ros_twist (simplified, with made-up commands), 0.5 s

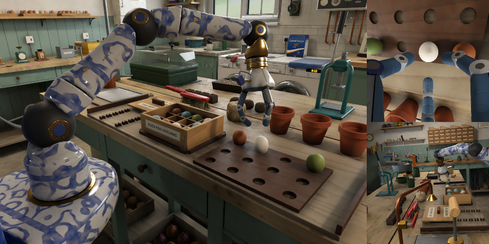R 428 -407 108, -28 -19 -94, 70 63 -33, 47, tips 0 -31 147, 27 15 147, -27 16 147. Base. Camera -300 -538 386, 83 43 -36, 46 -89 -2

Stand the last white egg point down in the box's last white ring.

twist: {linear: {x: -0.017, y: -0.014, z: -0.078}, angular: {x: 0.00, y: 0.00, z: 0.00}}
gripper: {position: 0.047}
thumb: {thumb_x: 0.000, thumb_y: 0.000, thumb_z: 0.000}
index: {index_x: 0.000, index_y: 0.000, index_z: 0.000}
middle: {middle_x: 0.000, middle_y: 0.000, middle_z: 0.000}
cmd_vel: {linear: {x: 0.000, y: 0.000}, angular: {z: 0.000}}
